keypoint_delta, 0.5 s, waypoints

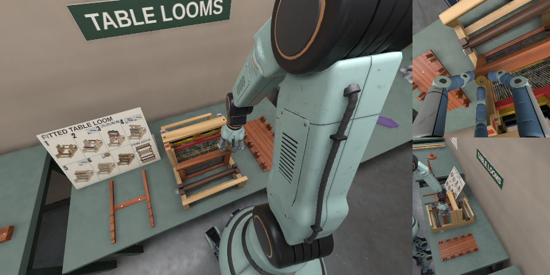R 104 593 378, 0 100 -1, -83 0 56, 29, tips 0 -22 147, 20 11 147, -20 11 147. Base. Head -31 54. Camera 779, 0 81 59, 100 0 0

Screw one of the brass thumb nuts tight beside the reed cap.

R500500500498501549502500451t500501500i500500500m500501500 B500500500
